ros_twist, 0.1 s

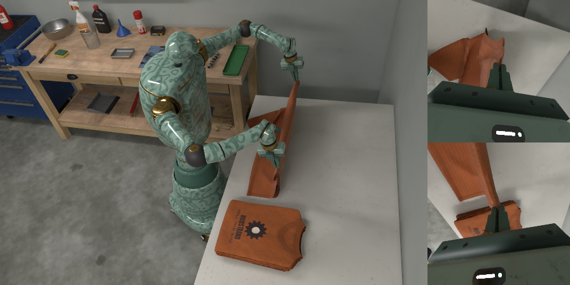R 569 -294 244, 21 0 -98, 98 1 21, 4. L 566 328 243, 21 0 -98, 98 -2 21, 4. Base. Camera 765 -1321 1486, -29 64 -71, 95 28 -14

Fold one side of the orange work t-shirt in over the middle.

right_twist: {linear: {x: -0.003, y: 0.002, z: -0.003}, angular: {x: 0.00, y: 0.00, z: 0.00}}
right_gripper: {position: 0.001}
left_twist: {linear: {x: 0.000, y: 0.000, z: 0.000}, angular: {x: 0.00, y: 0.00, z: 0.00}}
left_gripper: {position: 0.000}
cmd_vel: {linear: {x: 0.000, y: 0.000}, angular: {z: 0.00}}
